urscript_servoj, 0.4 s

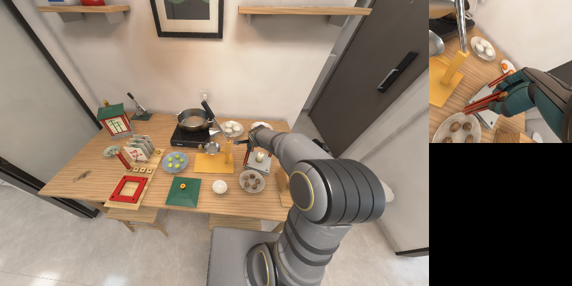R joints -4 9 3 115 -29 22 41, 515 41 254, 1 0 -100, 99 -16 1, 13, tips 13 26 105, 20 51 105, 5 51 105. Torso joints 565. Base. Head 6 46. Camera 20 167 789, 69 7 -72, 10 -100 0
servoj([-0.0748, 0.1610, 0.0575, 2.0099, -0.5106, 0.3853, 0.7105])
rq_move(214)
set_thumb([0.013, 0.026, 0.105])
set_index([0.020, 0.051, 0.105])
set_middle([0.005, 0.051, 0.105])
set_torso([0.565])
set_base([0.000, 0.000, 0.0000])
set_head([0.0995, 0.8004])

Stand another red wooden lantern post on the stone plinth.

servoj([0.1449, 0.3783, 0.0483, 1.8423, -0.3975, 0.3035, 0.4894])
rq_move(254)
set_thumb([0.014, 0.040, 0.100])
set_index([0.018, 0.043, 0.103])
set_middle([0.005, 0.045, 0.103])
